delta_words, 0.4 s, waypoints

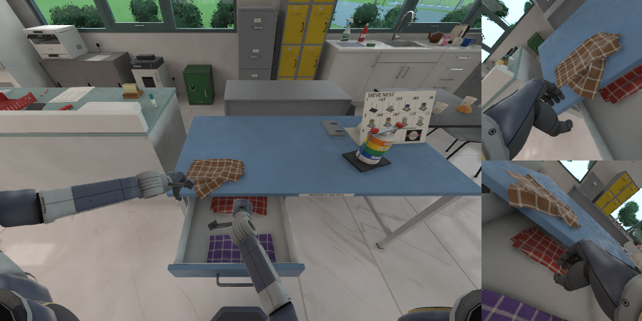R -8 711 394, 0 97 24, 0 -24 97, 16, tips 15 31 124, 21 62 126, 4 62 125, -12 62 122, -28 65 110. L -243 595 430, 0 100 5, 0 5 -100, 47, tips 15 -16 124, 21 -78 125, 4 -78 126, -13 -78 122, -27 -80 109. Base. Head 0 44. Camera 1478, 0 70 72, 100 0 0

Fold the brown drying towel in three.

R right 5 up 59 away 2 tipaway 0 open 12t500493500i500507500m500507500r500507500l500507500 L right 0 close 1t500500500i500500500m500500499r500500500l500500500 B500500500
